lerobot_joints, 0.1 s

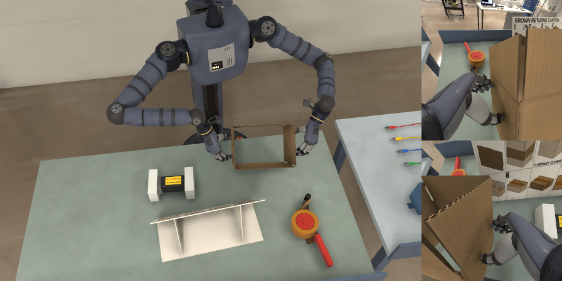R joints 71 59 -89 130 57 -57 123, 428 -97 950, -12 73 -68, 78 -35 -52, 65, tips 15 7 125, 21 87 125, 4 87 125, -12 87 121, -28 89 109. L joints 40 51 -42 100 85 -61 30, 522 161 950, -31 -57 -76, -94 29 17, 65, tips 15 -6 124, 21 -87 125, 4 -87 125, -12 -88 122, -27 -89 109. Torso joints 721. Base. Camera 1351 -486 2273, -59 20 -79, 37 93 -4
{"right_j1.pos": 71.4, "right_j2.pos": 59.1, "right_j3.pos": -88.9, "right_j4.pos": 130.2, "right_j5.pos": 56.7, "right_j6.pos": -57.3, "right_j7.pos": 123.2, "right_grip.pos": 68, "right_thumb_x.pos": 14.6, "right_thumb_y.pos": 6.7, "right_thumb_z.pos": 124.7, "right_index_x.pos": 21.0, "right_index_y.pos": 86.6, "right_index_z.pos": 125.4, "right_middle_x.pos": 4.0, "right_middle_y.pos": 86.9, "right_middle_z.pos": 125.1, "right_ring_x.pos": -12.5, "right_ring_y.pos": 87.3, "right_ring_z.pos": 121.4, "right_little_x.pos": -27.9, "right_little_y.pos": 89.2, "right_little_z.pos": 109.3, "left_j1.pos": 40.2, "left_j2.pos": 50.8, "left_j3.pos": -42.0, "left_j4.pos": 100.4, "left_j5.pos": 85.0, "left_j6.pos": -60.9, "left_j7.pos": 30.2, "left_grip.pos": 68, "left_thumb_x.pos": 14.6, "left_thumb_y.pos": -6.4, "left_thumb_z.pos": 124.1, "left_index_x.pos": 21.3, "left_index_y.pos": -86.7, "left_index_z.pos": 125.2, "left_middle_x.pos": 4.0, "left_middle_y.pos": -86.8, "left_middle_z.pos": 125.0, "left_ring_x.pos": -12.4, "left_ring_y.pos": -87.5, "left_ring_z.pos": 121.5, "left_little_x.pos": -27.4, "left_little_y.pos": -89.4, "left_little_z.pos": 108.8, "t1.pos": 720.9, "forward.pos": 0.0, "left.pos": 0.0, "turn_left.pos": 0.0}

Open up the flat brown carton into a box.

{"right_j1.pos": 70.4, "right_j2.pos": 57.7, "right_j3.pos": -89.6, "right_j4.pos": 135.1, "right_j5.pos": 43.3, "right_j6.pos": -63.4, "right_j7.pos": 129.3, "right_grip.pos": 68, "right_thumb_x.pos": 19.3, "right_thumb_y.pos": 6.7, "right_thumb_z.pos": 124.6, "right_index_x.pos": 22.0, "right_index_y.pos": 86.3, "right_index_z.pos": 125.5, "right_middle_x.pos": 4.0, "right_middle_y.pos": 86.4, "right_middle_z.pos": 125.1, "right_ring_x.pos": -12.5, "right_ring_y.pos": 87.5, "right_ring_z.pos": 121.9, "right_little_x.pos": -27.0, "right_little_y.pos": 89.5, "right_little_z.pos": 108.7, "left_j1.pos": 36.3, "left_j2.pos": 52.5, "left_j3.pos": -40.5, "left_j4.pos": 104.0, "left_j5.pos": 83.7, "left_j6.pos": -52.5, "left_j7.pos": 25.1, "left_grip.pos": 69, "left_thumb_x.pos": 17.4, "left_thumb_y.pos": -5.5, "left_thumb_z.pos": 124.2, "left_index_x.pos": 22.4, "left_index_y.pos": -86.6, "left_index_z.pos": 125.4, "left_middle_x.pos": 4.1, "left_middle_y.pos": -86.9, "left_middle_z.pos": 125.0, "left_ring_x.pos": -12.4, "left_ring_y.pos": -87.2, "left_ring_z.pos": 121.6, "left_little_x.pos": -27.4, "left_little_y.pos": -89.3, "left_little_z.pos": 108.8, "t1.pos": 720.0, "forward.pos": 0.0, "left.pos": 0.0, "turn_left.pos": 0.0}
